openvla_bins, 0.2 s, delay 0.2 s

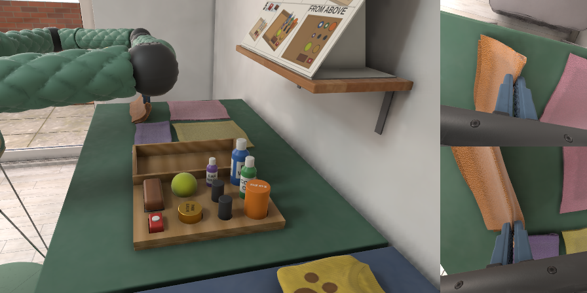R -290 -183 1202, -5 90 44, 97 -7 25, 5. L -337 -260 1355, -4 90 44, 97 -8 25, 5. Base. Camera 460, 4 -90 -44

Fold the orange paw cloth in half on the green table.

137 136 134 128 128 128 0 137 135 134 128 128 128 0 128 128 128
